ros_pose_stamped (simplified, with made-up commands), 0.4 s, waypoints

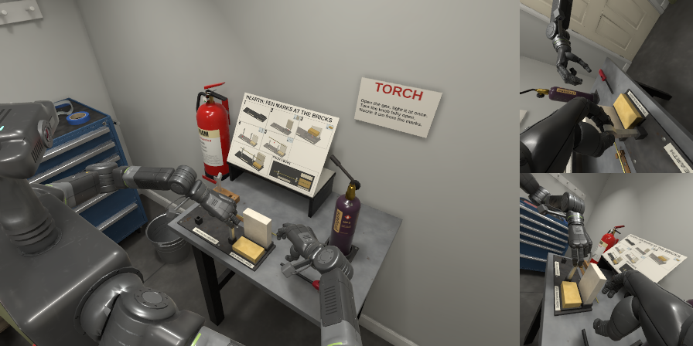R 444 -239 151, 13 45 -88, 55 71 44, 47, tips 15 16 125, 23 78 126, 6 78 126, -10 41 66, -21 39 59. L 449 -16 118, 44 -3 -90, 2 100 -3, 7, tips 15 -37 124, 23 -58 125, 6 -58 125, -10 -43 56, -22 -42 51. Base. Camera -57 -527 867, 64 48 -61, 58 -81 -2
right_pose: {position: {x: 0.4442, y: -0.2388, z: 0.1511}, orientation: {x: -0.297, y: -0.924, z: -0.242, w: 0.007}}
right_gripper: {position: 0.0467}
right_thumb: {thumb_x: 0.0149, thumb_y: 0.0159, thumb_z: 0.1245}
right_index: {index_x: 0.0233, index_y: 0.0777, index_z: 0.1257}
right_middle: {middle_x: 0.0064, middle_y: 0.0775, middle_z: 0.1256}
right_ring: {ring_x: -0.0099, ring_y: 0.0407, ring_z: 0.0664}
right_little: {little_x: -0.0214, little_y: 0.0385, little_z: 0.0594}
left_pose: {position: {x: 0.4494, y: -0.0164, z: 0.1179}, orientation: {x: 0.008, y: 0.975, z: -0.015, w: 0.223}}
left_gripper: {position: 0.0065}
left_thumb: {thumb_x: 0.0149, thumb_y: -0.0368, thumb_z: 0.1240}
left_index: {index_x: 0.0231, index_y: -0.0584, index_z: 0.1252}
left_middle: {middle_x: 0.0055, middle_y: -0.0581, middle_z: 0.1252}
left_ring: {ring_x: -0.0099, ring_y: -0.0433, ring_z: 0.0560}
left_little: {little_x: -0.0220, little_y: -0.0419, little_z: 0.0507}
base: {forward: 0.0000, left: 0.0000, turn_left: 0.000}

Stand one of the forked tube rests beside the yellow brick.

right_pose: {position: {x: 0.4439, y: -0.2382, z: 0.1514}, orientation: {x: -0.297, y: -0.924, z: -0.242, w: 0.007}}
right_gripper: {position: 0.0463}
right_thumb: {thumb_x: 0.0150, thumb_y: 0.0163, thumb_z: 0.1245}
right_middle: {middle_x: 0.0064, middle_y: 0.0776, middle_z: 0.1256}
right_ring: {ring_x: -0.0099, ring_y: 0.0407, ring_z: 0.0665}
right_little: {little_x: -0.0212, little_y: 0.0386, little_z: 0.0589}
left_pose: {position: {x: 0.4489, y: -0.0156, z: 0.1026}, orientation: {x: 0.009, y: 0.974, z: -0.016, w: 0.224}}
left_gripper: {position: 0.0000}
left_thumb: {thumb_x: 0.0170, thumb_y: -0.0577, thumb_z: 0.1160}
left_index: {index_x: 0.0213, index_y: -0.0470, index_z: 0.1210}
left_middle: {middle_x: 0.0053, middle_y: -0.0471, middle_z: 0.1191}
left_ring: {ring_x: -0.0101, ring_y: -0.0427, ring_z: 0.0560}
left_little: {little_x: -0.0214, little_y: -0.0413, little_z: 0.0511}
base: {forward: 0.0001, left: -0.0001, turn_left: 0.000}
